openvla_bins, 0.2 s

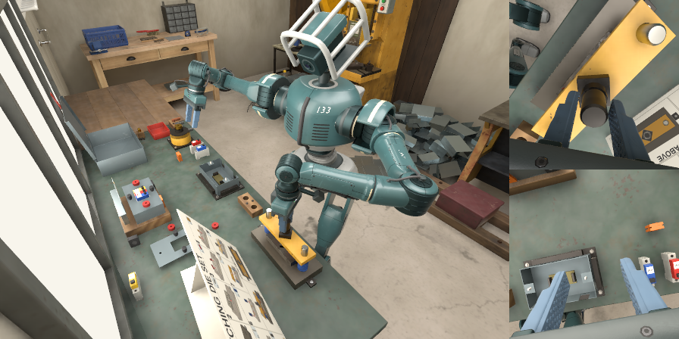R -259 -196 1137, -23 87 44, -55 -49 67, 56. L 94 163 835, 3 79 61, -50 54 -68, 33. Base. Camera 788, -3 -79 -61

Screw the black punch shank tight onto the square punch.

128 128 128 128 128 128 129 128 128 128 128 138 136 0 128 128 128
